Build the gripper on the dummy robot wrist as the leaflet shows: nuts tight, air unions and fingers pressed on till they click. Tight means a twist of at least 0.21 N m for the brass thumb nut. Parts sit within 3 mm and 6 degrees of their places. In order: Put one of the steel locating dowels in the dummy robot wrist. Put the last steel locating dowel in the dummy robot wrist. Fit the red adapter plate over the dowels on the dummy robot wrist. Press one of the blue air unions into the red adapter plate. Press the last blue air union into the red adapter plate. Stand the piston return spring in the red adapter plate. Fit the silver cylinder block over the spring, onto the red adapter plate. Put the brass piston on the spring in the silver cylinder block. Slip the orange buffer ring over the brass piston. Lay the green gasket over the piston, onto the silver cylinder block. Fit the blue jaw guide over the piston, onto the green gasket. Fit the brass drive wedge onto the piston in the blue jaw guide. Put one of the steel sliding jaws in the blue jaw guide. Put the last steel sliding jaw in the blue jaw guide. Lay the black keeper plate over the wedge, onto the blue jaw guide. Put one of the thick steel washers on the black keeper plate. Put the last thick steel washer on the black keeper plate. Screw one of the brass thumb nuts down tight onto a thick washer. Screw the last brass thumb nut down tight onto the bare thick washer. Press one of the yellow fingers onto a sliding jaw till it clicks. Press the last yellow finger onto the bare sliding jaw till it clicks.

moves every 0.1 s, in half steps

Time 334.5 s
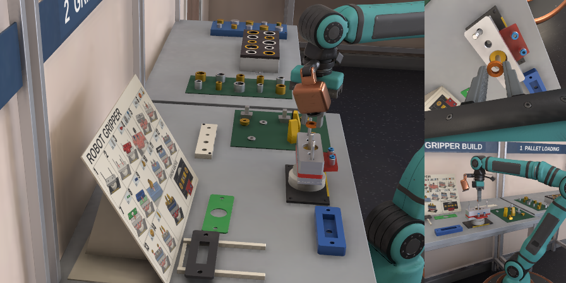C526 R560663611500600501591501459025

hold
hold
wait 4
R500500500
R500504500
R500508500
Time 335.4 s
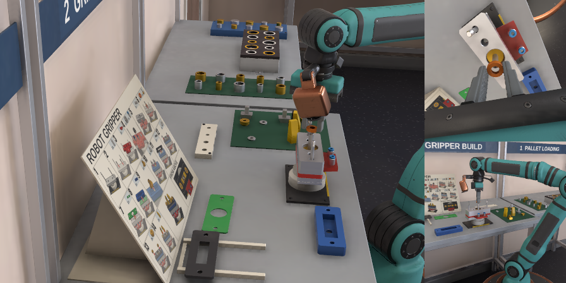C526 R560665610500600501591500458025

R500510500
R502512501
R502512501
R502510501
R502510501
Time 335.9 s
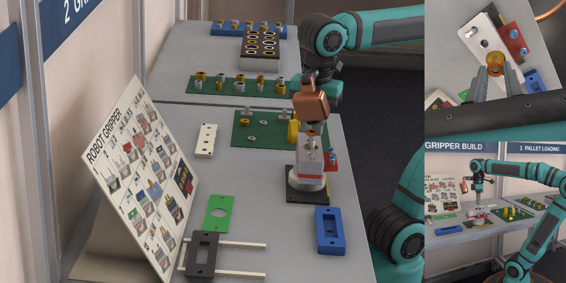C526 R560667610500600501591500458025

hold
hold
hold
hold
R500504500
R500512500
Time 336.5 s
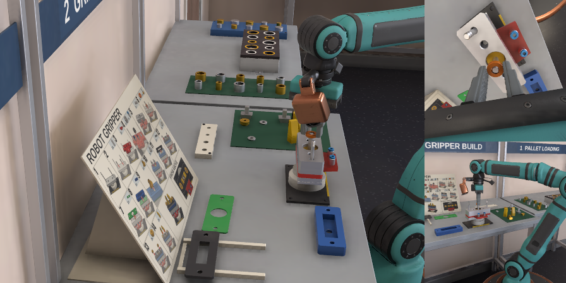C526 R560669610500600501591500458025

R500524500
R502532501
R502530501
R502526501
R501518498
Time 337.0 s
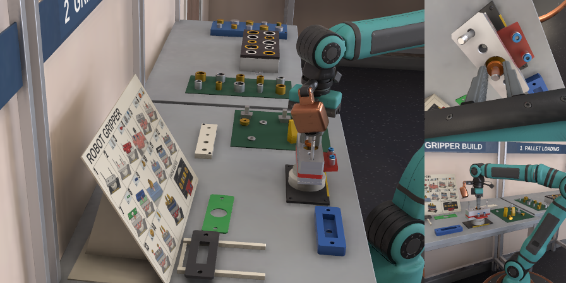C526 R560674610500600501591500458025

R501514498
hold
hold
R502500501
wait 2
R502498501500500500510
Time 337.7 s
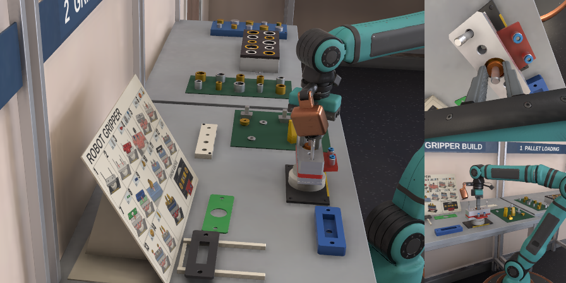C526 R560676610500600501591500458025

hold
hold
hold
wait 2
R500488500
R500472500
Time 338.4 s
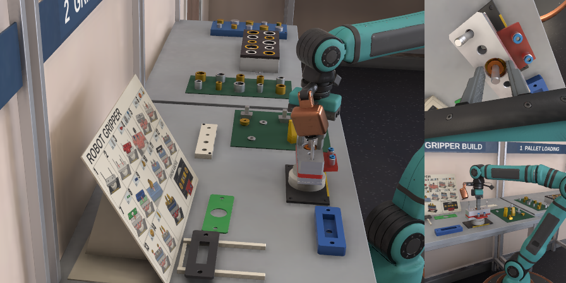C526 R560676610500600501591500458035

R500442500
R493420495500498500535
R464416476500494500500
R431432452500490500500
R400460432500486500500
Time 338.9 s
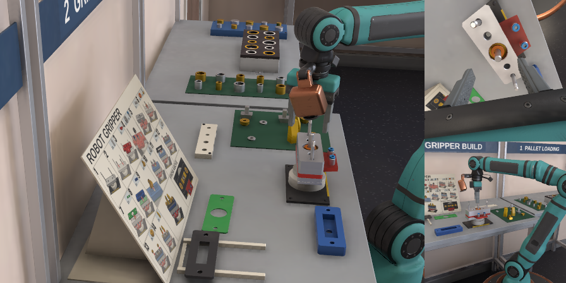C526 R556662607500600501592500460070

R385486422500486500500
R380506419500486500500
R380522419500484500500
R384536421499484502500
R387548422499484502500
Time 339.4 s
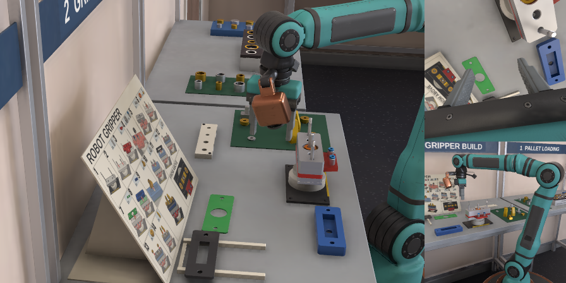C526 R532663592500600501595500470070

R394562427499484502500
R400574432498484499500
R411592439498484499500
R422604448497484501500
R441608460499486502500
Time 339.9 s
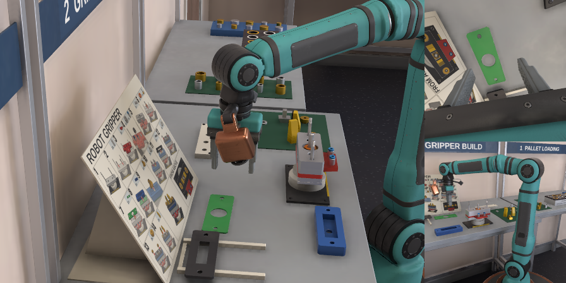C526 R514677580501600501598499480070

R460604472499488502500
R478584484499490502500
R490560494
R496532498
hold
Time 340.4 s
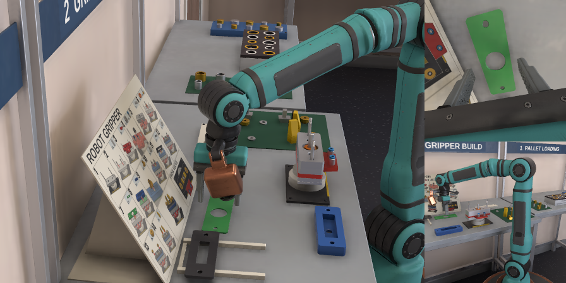C526 R507695575500600500599500487070

hold
hold
hold
R504504502
R504512502
R504522502
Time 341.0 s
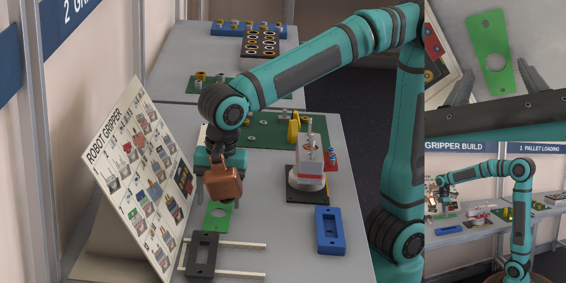C526 R507697575500600500599500487070

R504528502
R501528503500498500500
R501524503
hold
hold
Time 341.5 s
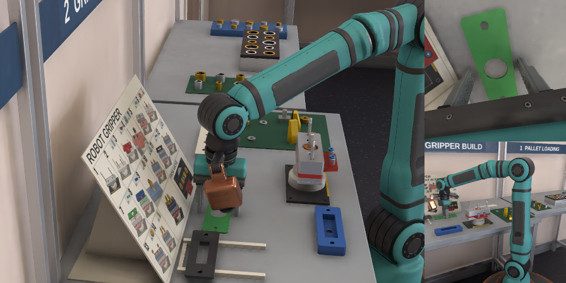C526 R507702575500600500599500488070

hold
R502498501500500500460
R502498501500500500460
R502498501500500500460
R502498501500500500490
R502498501500500500490
R502498501500500500490
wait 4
R502486501
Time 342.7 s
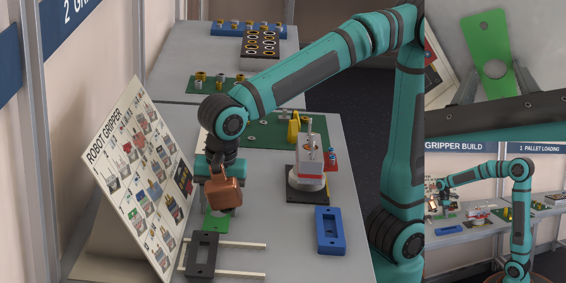C526 R507702575500600500599500488055

R504468502
R508436506
R515408511500498500500
R530384521
R547374533
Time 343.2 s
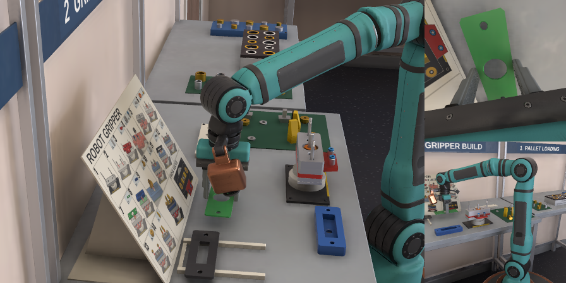C526 R509690576500600500599500489055

R568374546500498500500
R583382555
R597398564500498500500
R605412570500498500500
R614430576
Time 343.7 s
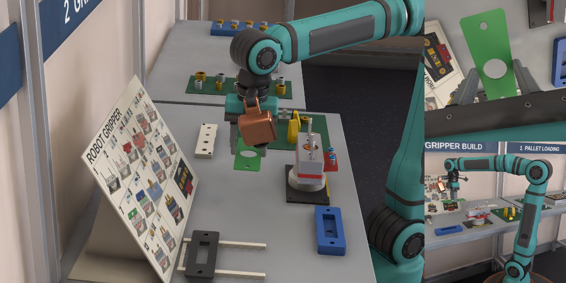C526 R525668586499600500599501490055

R621442579501498498500
R626460583501498498500
R627474584501496498500
R620488581
R609500572
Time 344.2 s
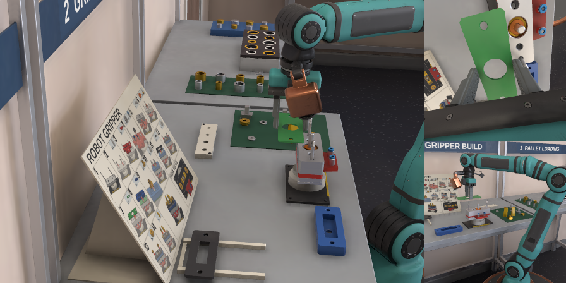C526 R546660600500600500600500491055

R583510555
R558514537
R531512519
hold
hold
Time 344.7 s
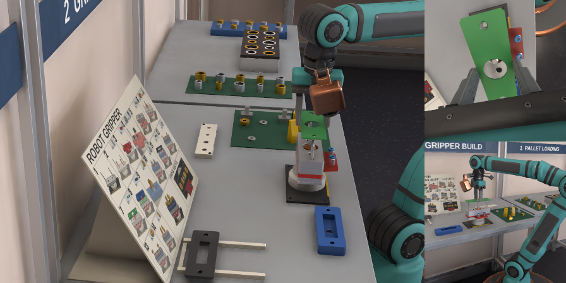C526 R560662609500600500600500492055

R502498501
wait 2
R502500501
R502504501500498500500
R502508501
R503510499
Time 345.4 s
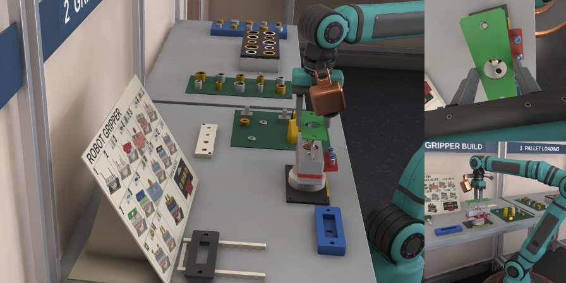C526 R560663610500600500600500493055

R501510498
R501512498
R500512500
R502512501
R502508501
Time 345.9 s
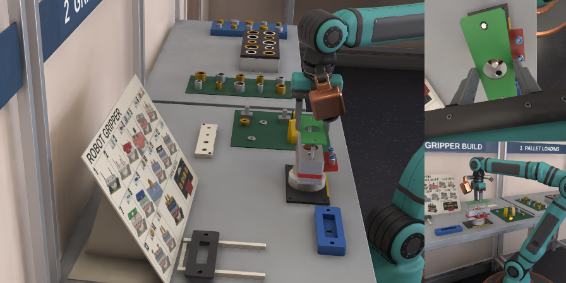C526 R560665609500600500600500493055

hold
hold
hold
R502506501
R502514501
R502530501
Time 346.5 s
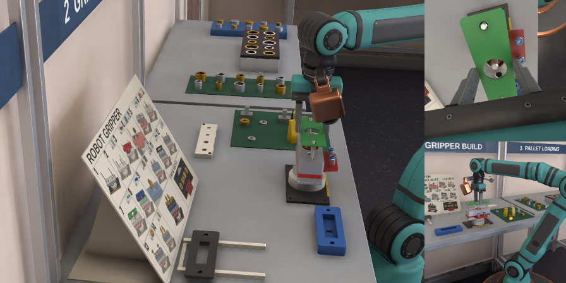C526 R560667610500600500600500493055

R503542499
R503544499
R502540501
R502528501
R502518501
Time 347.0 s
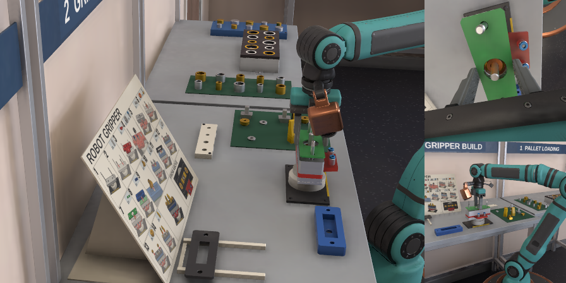C526 R560675610500600500600500493055

hold
R502504501
hold
hold
hold
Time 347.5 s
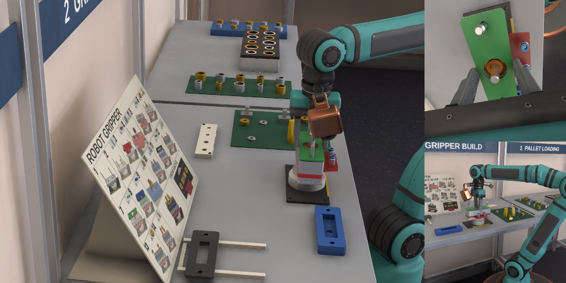C526 R560676610500600501600500493055

R502498501500500500500
hold
hold
hold
R502498501500500500510
R502498501500500500509
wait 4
R501488498
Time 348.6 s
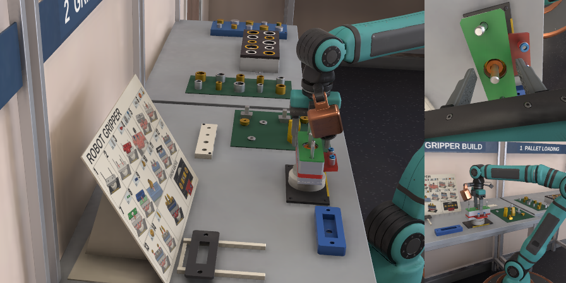C526 R560676610500600501600500493064

R503480493
R506474470
R508476440500500500506
R511484407
R514494384
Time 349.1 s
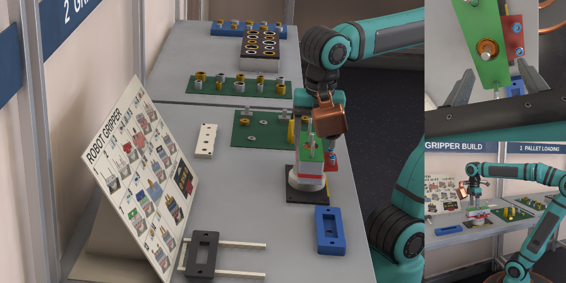C526 R561672600500600501600500493070

R515504372
R516512368498502499500
R517524366
R516532368
R517546373
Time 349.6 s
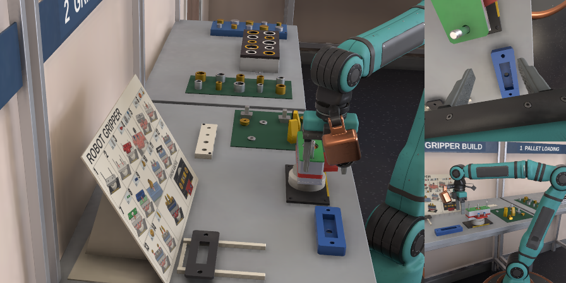C526 R564676574500600501600500492070

R515558381
R513568401
R512570425497502501500
R509560454
R506546476
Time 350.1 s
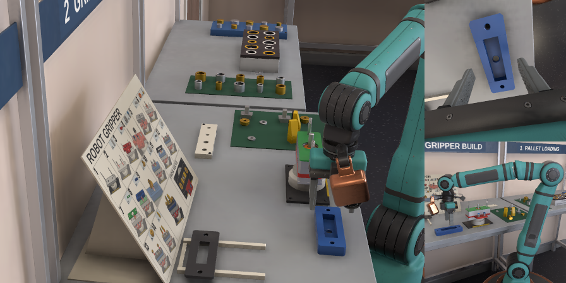C526 R566688557500600501600500491070

R503528493
hold
hold
hold
hold
R500508500
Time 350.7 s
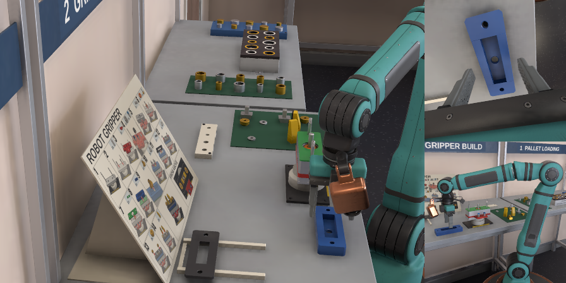C526 R566691557500600500600500491070

R500518500
R500532500
R502540501
R502540501
R502534501
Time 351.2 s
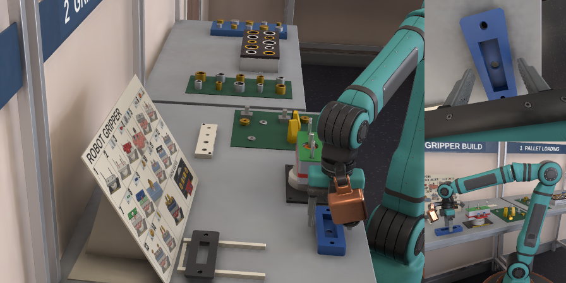C526 R566698557500600500600500491070

R502522501
hold
hold
hold
R502498501500500500460
R502498501500500500460
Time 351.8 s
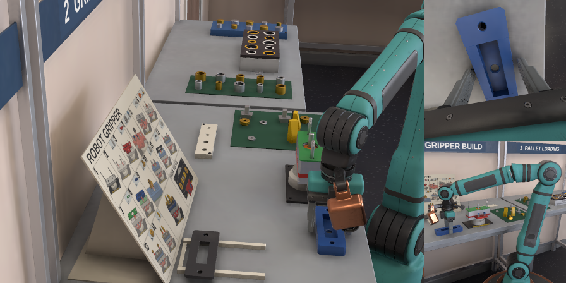C526 R566700557500600500600500491070

R502498501500500500460
R502498501500500500490
R502498501500500500490
R502498501500500500490
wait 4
R502488501
R502474501
R502446501
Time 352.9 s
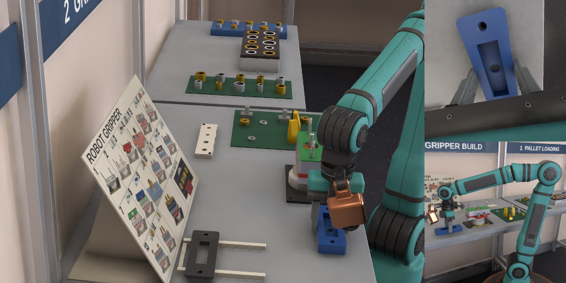C526 R566698557500600500600500491056

R502420501
R501390503
R500372506
R499364519
R499366534
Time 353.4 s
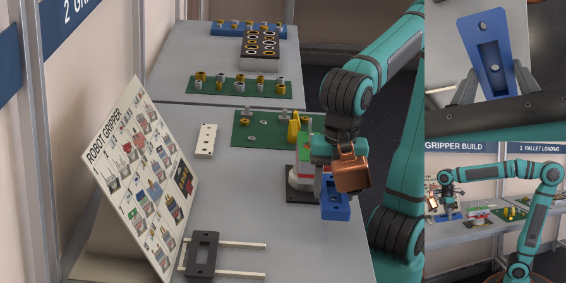C526 R566677558500600500600500491056

R496374557
R494384576500498500500
R492404596
R490424613
R488450627
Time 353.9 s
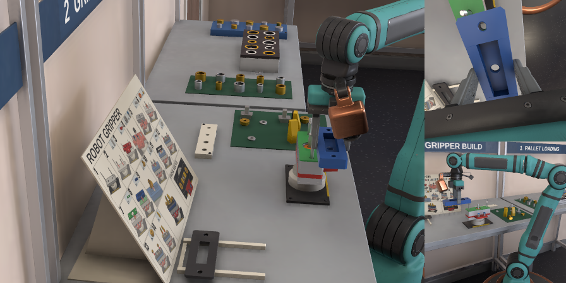C526 R564657574500600499600500492056

R487472635
R486490637
R486502637
R489512625
R490518611
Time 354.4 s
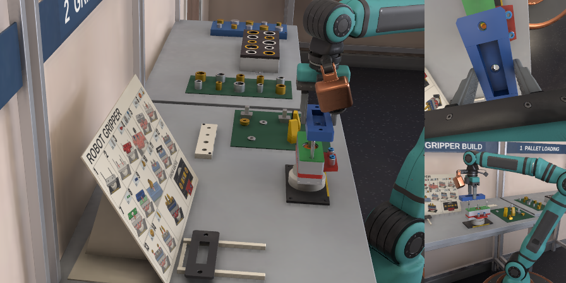C526 R561656600500600499600499492056

R495520580
R495520552
R497514527
hold
hold
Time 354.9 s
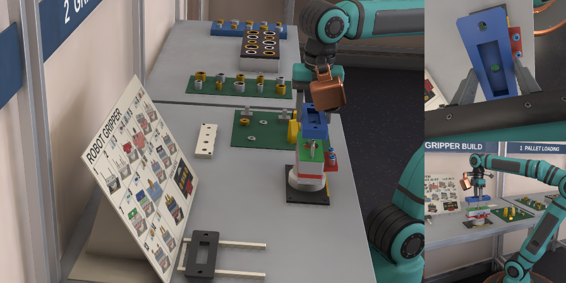C526 R560660609500600500600500492056

hold
R502498501
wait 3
R502500501
R502504501
R502506501
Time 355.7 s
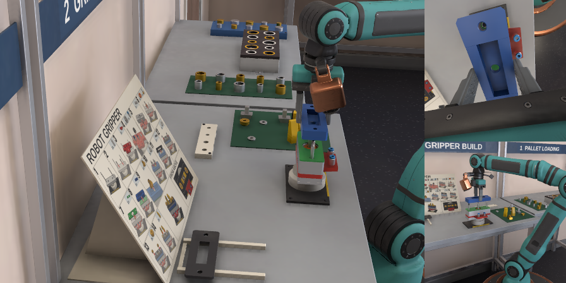C526 R560661609500600500600500492056

R500508500
R500508500
R500510500
R503510499
R503508499
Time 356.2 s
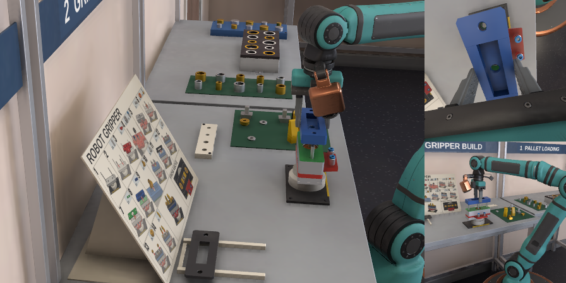C526 R560663609500600500600500492056

hold
R502500501
hold
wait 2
R502504501
R502512501
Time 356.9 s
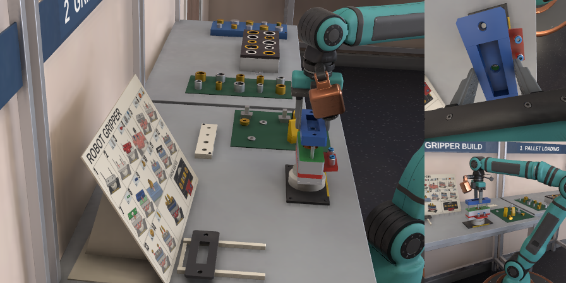C526 R560664609500600500600500492056

R502526501
R500536500
R501538498
R503534499
R503522499
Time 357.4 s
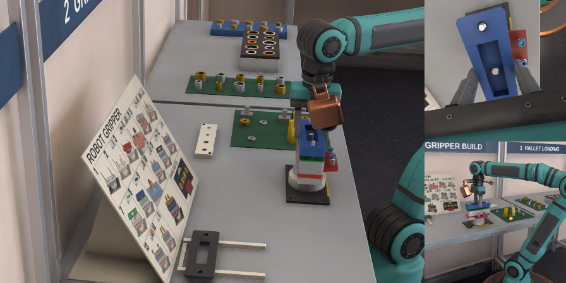C526 R560670609500600500600500492056

R502514501
hold
hold
hold
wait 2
R502500501500498500510
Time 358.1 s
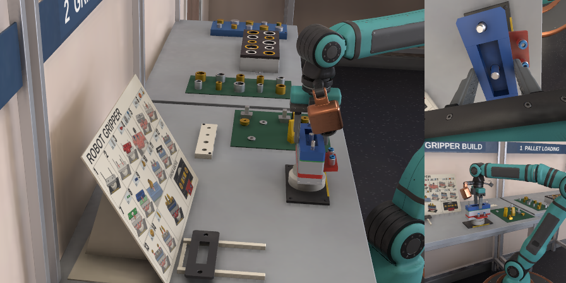C526 R560673609500600500600500492056

R502500501500498500508
hold
hold
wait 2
R500488500
R502474501
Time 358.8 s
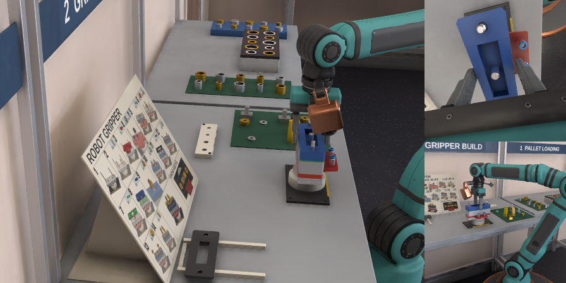C526 R560673610500600500600500493064

R502446501
R503424508
R509410536
R514410569500500500469
R520426602
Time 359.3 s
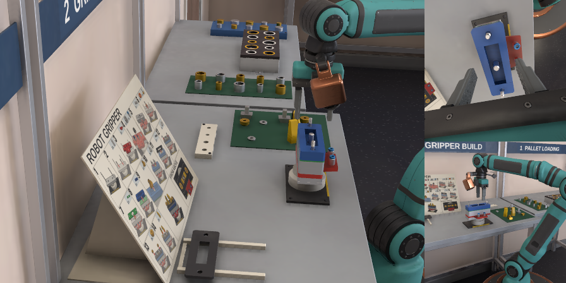C526 R561658616500600500600500493053

R524444619
R526466624
R524480623
R523492620
R522504618
